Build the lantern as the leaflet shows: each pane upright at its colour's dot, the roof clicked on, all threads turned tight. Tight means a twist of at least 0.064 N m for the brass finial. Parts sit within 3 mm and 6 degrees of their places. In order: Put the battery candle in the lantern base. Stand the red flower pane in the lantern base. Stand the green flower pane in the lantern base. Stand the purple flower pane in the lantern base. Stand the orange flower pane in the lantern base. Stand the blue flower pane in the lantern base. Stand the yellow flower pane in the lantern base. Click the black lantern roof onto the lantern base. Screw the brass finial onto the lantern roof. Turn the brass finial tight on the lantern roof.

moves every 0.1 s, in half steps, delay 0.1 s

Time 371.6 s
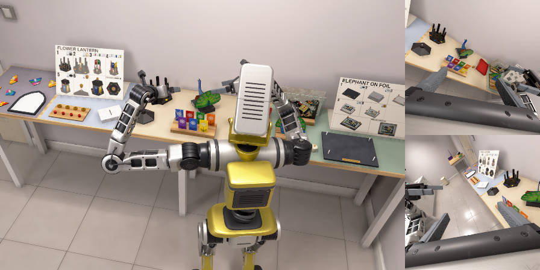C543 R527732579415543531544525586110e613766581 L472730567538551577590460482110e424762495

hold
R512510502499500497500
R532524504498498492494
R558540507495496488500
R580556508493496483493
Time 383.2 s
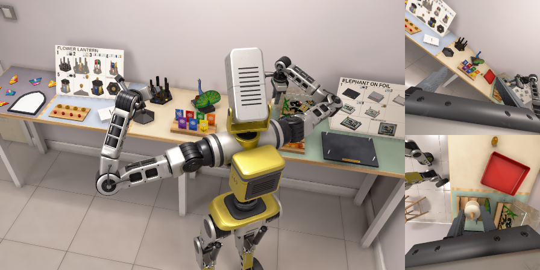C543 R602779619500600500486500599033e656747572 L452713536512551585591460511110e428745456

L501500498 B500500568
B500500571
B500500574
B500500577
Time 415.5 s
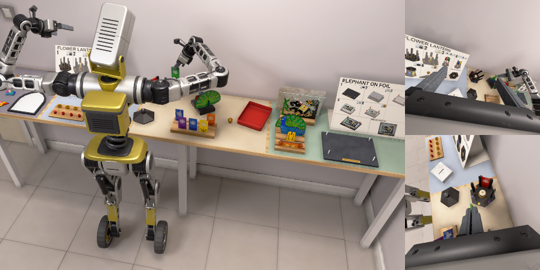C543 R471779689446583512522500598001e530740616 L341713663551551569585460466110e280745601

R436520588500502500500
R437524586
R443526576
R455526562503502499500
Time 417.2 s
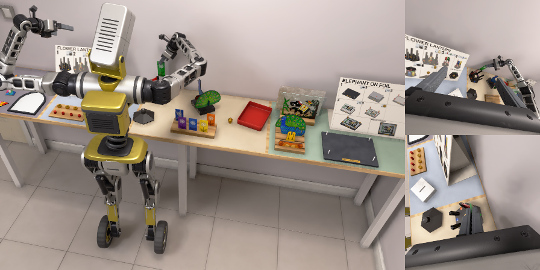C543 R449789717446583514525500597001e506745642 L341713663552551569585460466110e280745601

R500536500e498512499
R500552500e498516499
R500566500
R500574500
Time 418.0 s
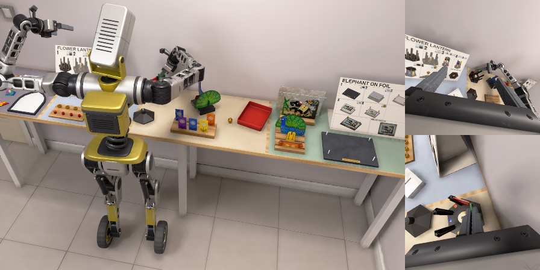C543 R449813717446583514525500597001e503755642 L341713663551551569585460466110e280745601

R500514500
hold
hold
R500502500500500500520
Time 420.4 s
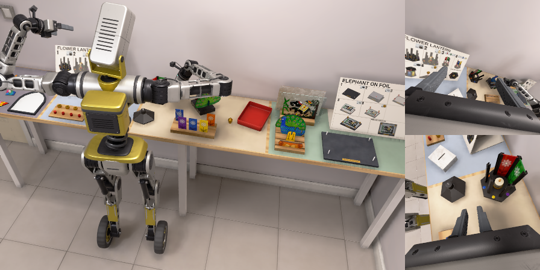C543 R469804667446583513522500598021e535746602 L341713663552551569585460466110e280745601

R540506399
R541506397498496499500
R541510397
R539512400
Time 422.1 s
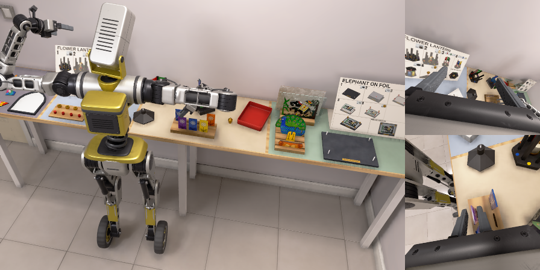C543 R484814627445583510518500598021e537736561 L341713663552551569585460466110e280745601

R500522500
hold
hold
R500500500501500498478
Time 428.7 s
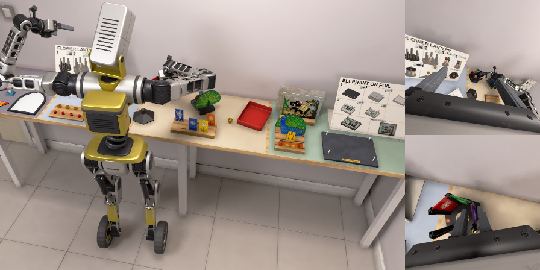C543 R459814709485583553596500527021e517757630 L341713663552551569585460466110e280745601

R522464480500522500500
R533474468500532500500
R543482460500536500500
R545488456500538500500
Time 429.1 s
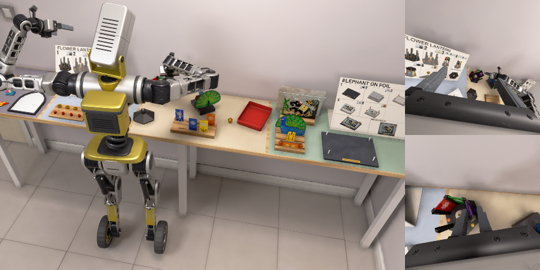C543 R465807704495583555600500510021e521754627 L341713663552551569585460466110e280745601

R546492454500538500500e521490475
R546494454500538500500
R546496454500538500500
R547498453498536499500
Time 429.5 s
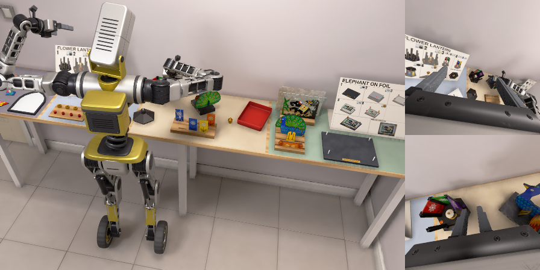C543 R475805694510583555598500481021e526752621 L341713663552551569585460466110e280745601

R547496453498536499500
R547496453500538500500
R545500452500538500500
R545500452500538500500
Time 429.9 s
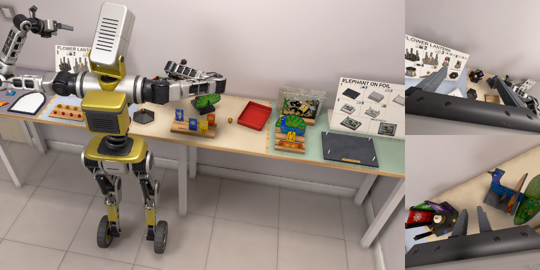C543 R485804684525583550589500455021e529752615 L341713663552551569585460466110e280745601

R545500452500538500500
R545500452498536499500
R545502452498536499500
R545502452500538500500
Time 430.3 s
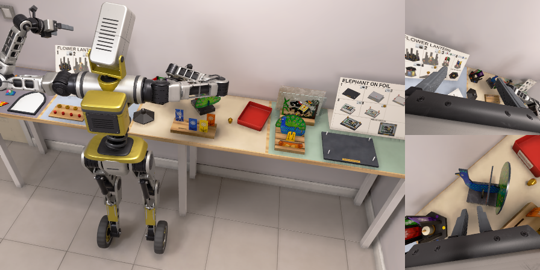C543 R495804673538583541573500432021e532752609 L341713663552551569585460466110e280745601

R546500450500538500500
R544502449498538499500
R544502449498538499500
R543502451500536500500
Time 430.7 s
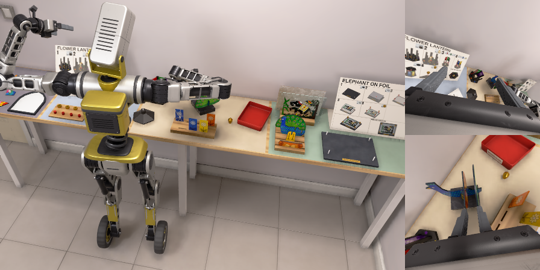C543 R504804662548583528551500414021e534751603 L341713663552551569585460466110e280745601

R542504448500536500500
R542504448500538500500
R541504450498538499500
R541506450498538499500
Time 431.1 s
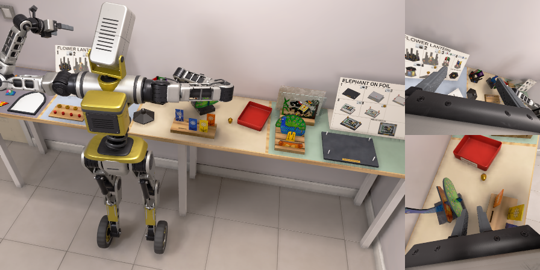C543 R514805651554583514525501403021e537749596 L341713663552551569585460466110e280745601

R541506450501538498500
R542506448500538500500
R540508449500536500500
R532512458500530500500
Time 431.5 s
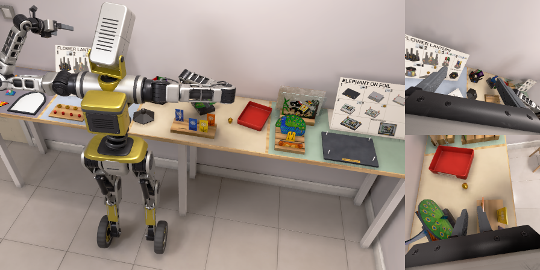C543 R523806640556583499497500400021e538747589 L341713663552551569585460466110e280745601

R525514468498524499500
R515516481498516499500
R506514494
R500510500
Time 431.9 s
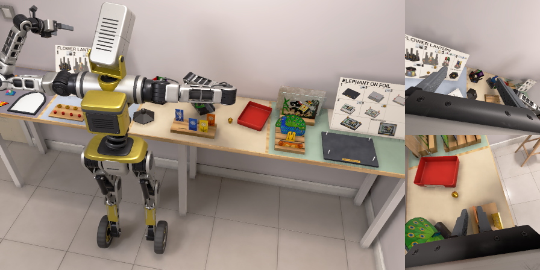C543 R527809634556583489481500402021e539745584 L341713663552551569585460466110e280745601

R500506500
R500504500
hold
hold
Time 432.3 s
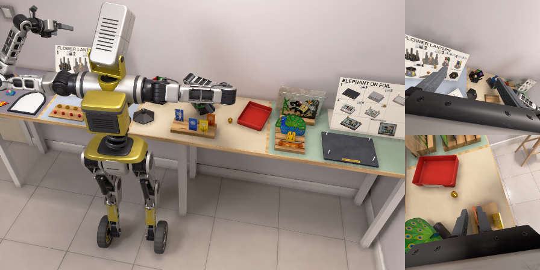C543 R527811634556582490482500402021e539746585 L341713663552551569585460466110e280745601

hold
R500516500
R500532500
R502540501
R501538503
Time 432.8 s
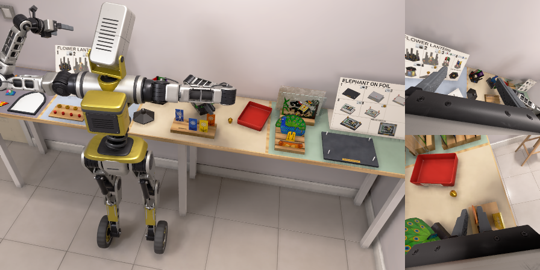C543 R527814634556582490482500402021e539747585 L341713663552551569585460466110e280745601

R499522502
R500508500
hold
R500500500500500500478
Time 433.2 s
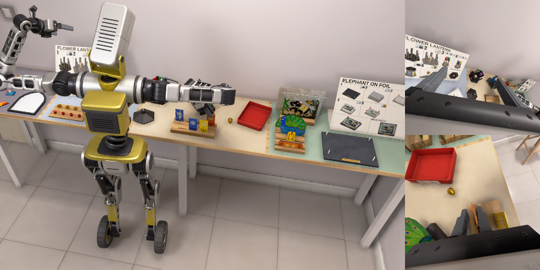C543 R527819635556582490482500402021e538749587 L341713663552551569585460466110e280745601

hold
hold
hold
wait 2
R500476500
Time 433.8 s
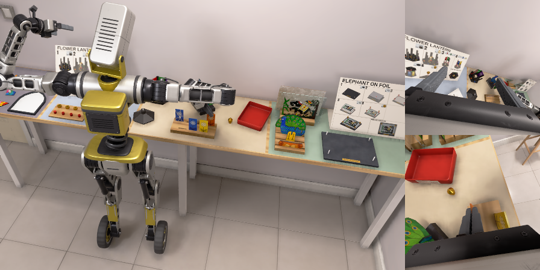C543 R527819634556582490482500402001e538749587 L341713663551551569585460466110e280745601

R500450500500498500500
R500430504500488500500
R500420509500478500500
R497416519500470500500
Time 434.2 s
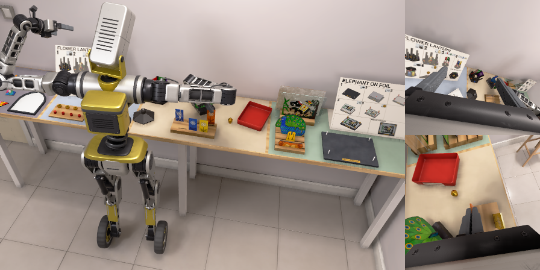C543 R527810635556583492485500401001e539745584 L341713663552551569585460466110e280745601

R493418530500466500500
R487424541500464500500
R484430550500462500500
R477438558500462500500
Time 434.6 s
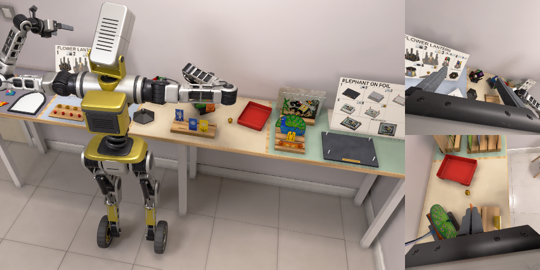C543 R526792641556583506510500401001e539742581 L341713663551551569585460466110e280745601

R471446566500464500500
R464454569500464500500e495500554
R459462571501462498500e492498557
R453470573501462498500e492500557
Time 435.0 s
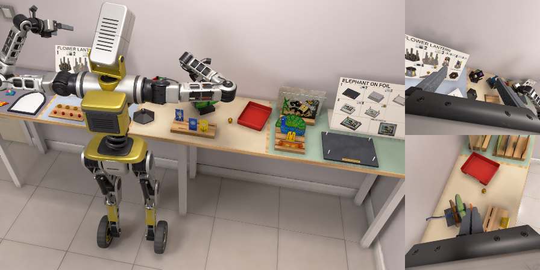C543 R519780655552583520537500407001e538742590 L341713663551551569585460466110e280745601

R449476572500462500500
R445482570502464501500
R440486568502464501500
R437492566500462500500
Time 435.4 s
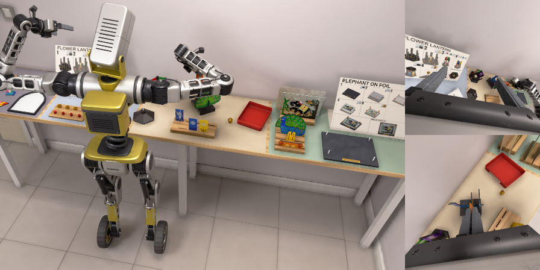C543 R508775670544583534562500421001e536743602 L341713663551551569585460466110e280745601

R433496564500462500500
R430500557502464501500
R427502554502462501500
R424506552500462500500
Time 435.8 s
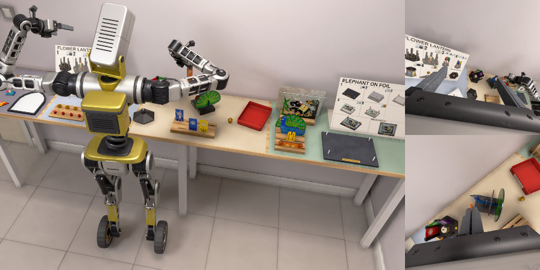C543 R494774684533583545581500441001e531744615 L341713663551551569585460466110e280745601

R421510548500464500500
R420512543502464501500e471504541
R418512537502462501500e470502538
R416514532502462501500e472504535
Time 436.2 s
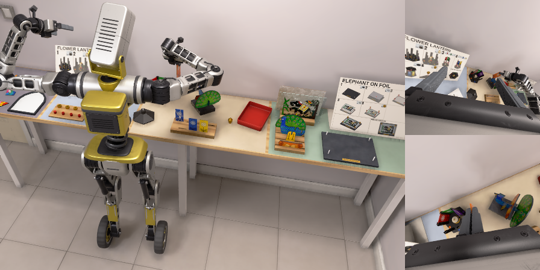C543 R477776694519583553594500466001e524745625 L341713663551551569585460466110e280745601

R416518529500462500500
R416520525500462500500
R413520521500464500500
R412522515502464501500
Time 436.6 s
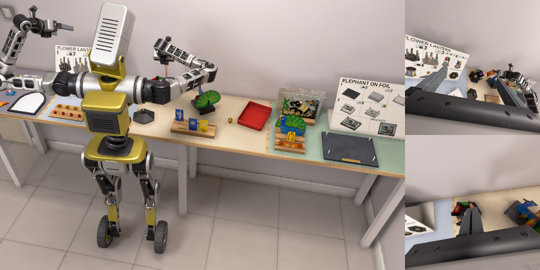C543 R459779701504583556600500494001e517747633 L341713663551551569585460466110e280745601

R415524510502464501500
R427524503500468500500
R444522501500474500500
R466518500499484502500
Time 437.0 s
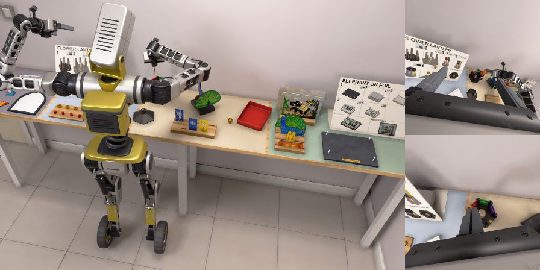C543 R441784703490583555598499520001e509750639 L341713663551551569585460466110e280745601

R485514499499492502500
R496510500
R500506500
hold
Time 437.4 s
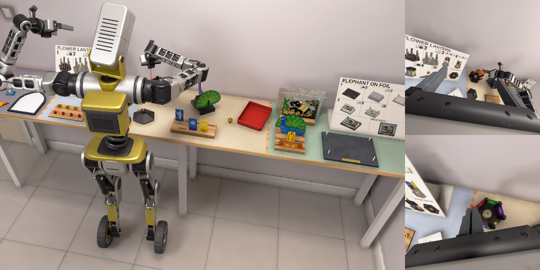C543 R436788703484583554596500528001e508752640 L341713663551551569585460466110e280745601

hold
hold
R500508500
R502516501
R502520501503502499500
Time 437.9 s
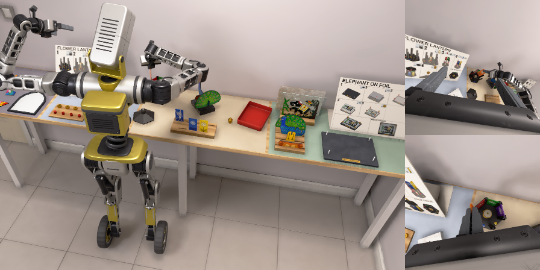C543 R436788703484583554596500527001e508752639 L341713663552551569585460466110e280745601

R500522500
R498534499500500500500
R500550500
R500566500
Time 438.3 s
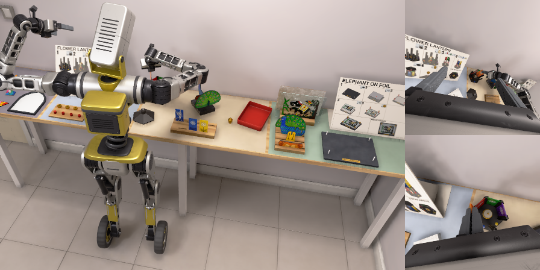C543 R436794703485582555596500527001e508755639 L341713663552551569585460466110e280745601

R500574500e498530492
R500574500e498528492
R500568500e494526494
R500550500
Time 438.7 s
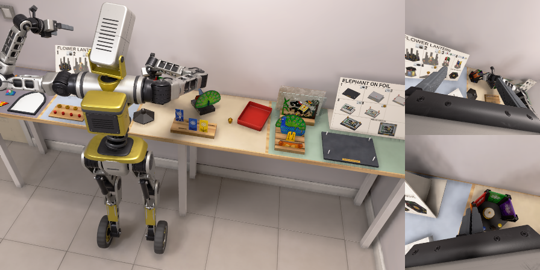C543 R436809703485582555596500527001e507762637 L341713663551551569585460466110e280745601

R500530500
hold
hold
R500502500
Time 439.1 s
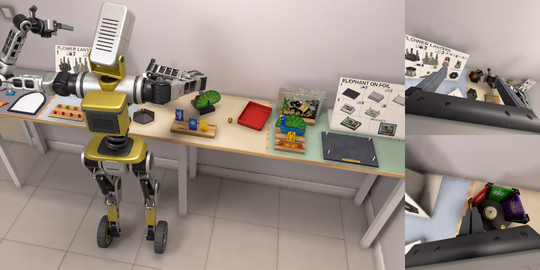C543 R436817703485582555596500527001e506765636 L341713663551551569585460466110e280745601

hold
R500502500500500500520
hold
hold
hold
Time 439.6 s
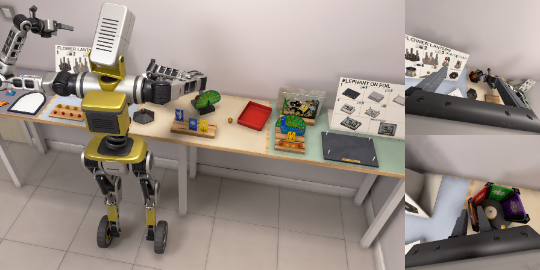C543 R436817703485582555596500527021e506765636 L341713663552551569585460466110e280745601

hold
hold
hold
R500476500
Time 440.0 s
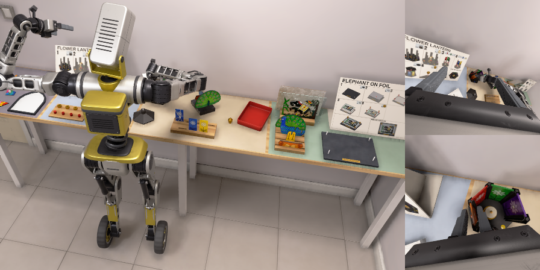C543 R436817703485582555596500527021e506765636 L341713663552551569585460466110e280745601

R502454496
R517450482500492500500
R532460463500482500500
R549470440500472500500
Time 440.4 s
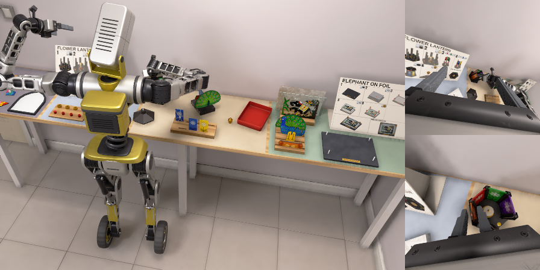C543 R438809700483582554595500531021e509762636 L341713663552551569585460466110e280745601

R561480422498466499500
R568488414498464499500
R569492412500464500500
R569496412499464502500
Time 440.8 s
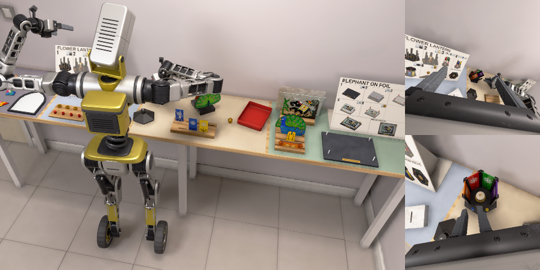C543 R452804684471583548585499553021e525756620 L341713663552551569585460466110e280745601

R571498411497464501500
R571500411498464499500
R570502410498464499500
R570504410498464499500
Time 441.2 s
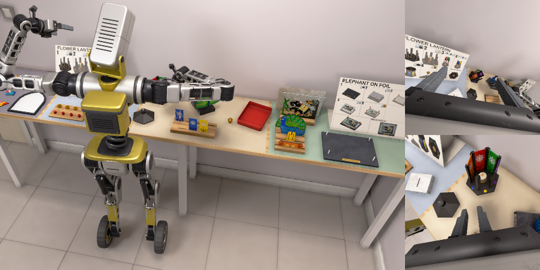C543 R467804665459583538568499573021e537748595 L341713663552551569585460466110e280745601

R571506411500464500500
R572508410499464502500
R574508411497464501500
R574508411498464499500e483472418
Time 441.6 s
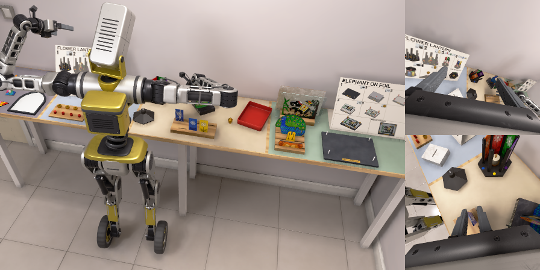C543 R482805645450583526546500589021e539738571 L341713663552551569585460466110e280745601

R570512413500464500500
R563516423500468500500
R554518434498474499500
R533520461498484499500
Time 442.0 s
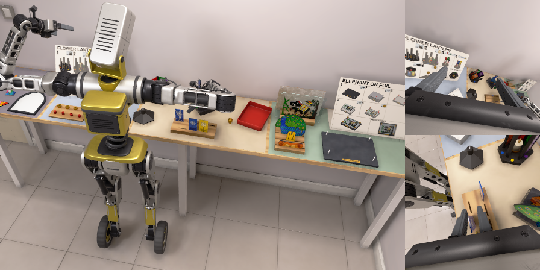C543 R496807628446583514523499597021e535733556 L341713663552551569585460466110e280745601

R513520484498492499500
R504514497
R501508498
hold
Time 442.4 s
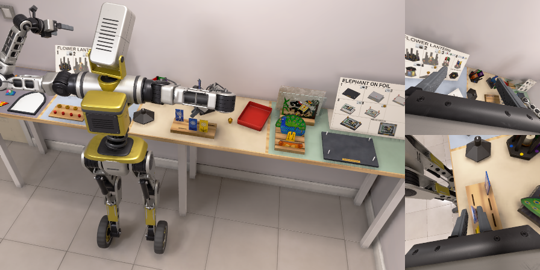C543 R499810624445583510518500598021e534732554 L341713663552551569585460466110e280745601

hold
hold
R499518502
R499534502
R500540500
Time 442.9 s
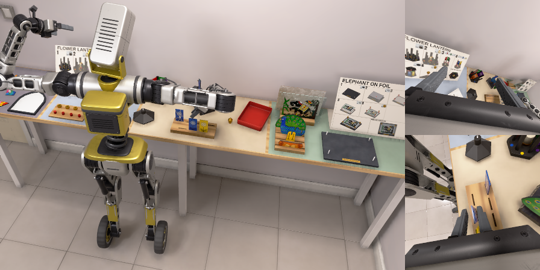C543 R499812624446583510518500598021e535732555 L341713663552551569585460466110e280745601

R498538499
R498524499500502500500
hold
hold
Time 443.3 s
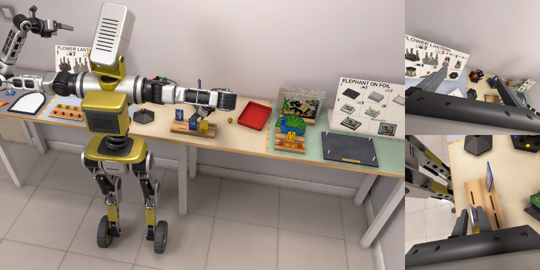C543 R499819624445583510518500598021e536734559 L341713663551551569585460466110e280745601

R500500500500500500478
hold
hold
hold
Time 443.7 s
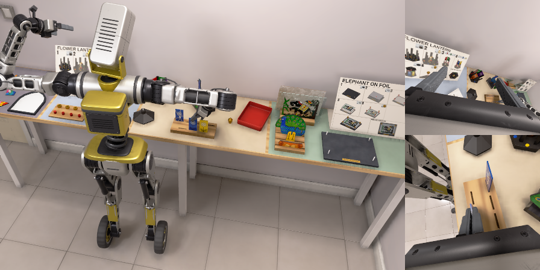C543 R499819624445583511519500598002e536734559 L341713663551551569585460466110e280745601

hold
hold
R500474500
R500448500
R497422505
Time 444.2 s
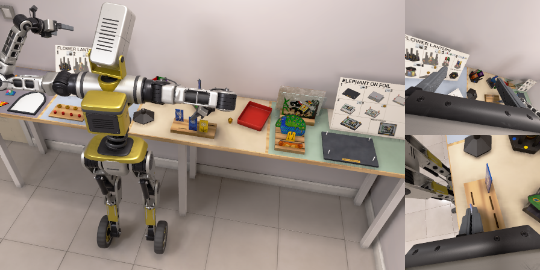C543 R499816624446583511519500598001e536733558 L341713663551551569585460466110e280745601

R488406514e490498476
R474404531499502502500e498508495
R461412550
R449430563
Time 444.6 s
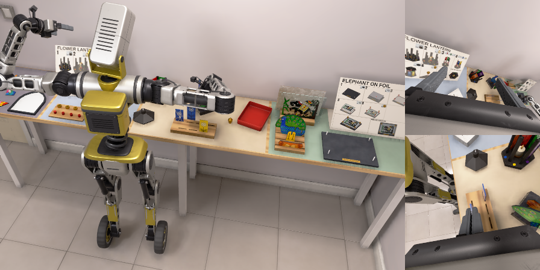C543 R495796629446583511520500598001e534732553 L341713663551551569585460466110e280745601

R440444572500502500500
R436458579
R433466584
R432476586502502501500
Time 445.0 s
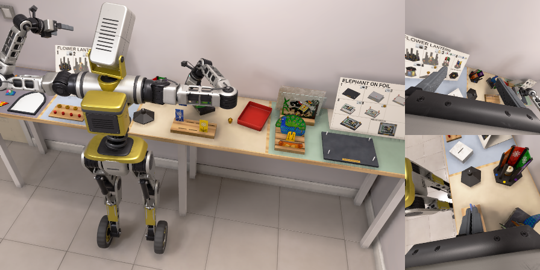C543 R482785645446583511521501598001e538737569 L341713663551551569585460466110e280745601

R431484585
R431490585502504501500
R431494588
R431500588e468510608
